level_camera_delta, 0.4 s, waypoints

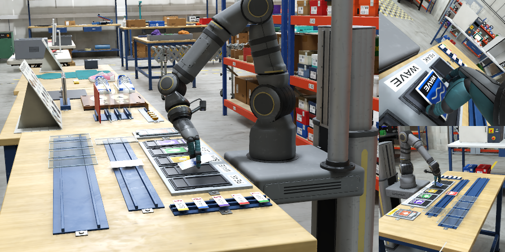R 6 396 1464, 12 99 2, 21 -1 -98, 41, tips 12 2 104, 12 75 105, 5 37 60. Base. Camera 423, 0 20 98, 100 2 0

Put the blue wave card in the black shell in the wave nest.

R499506501501499497497t500501500i500499500m500500500 B500500500
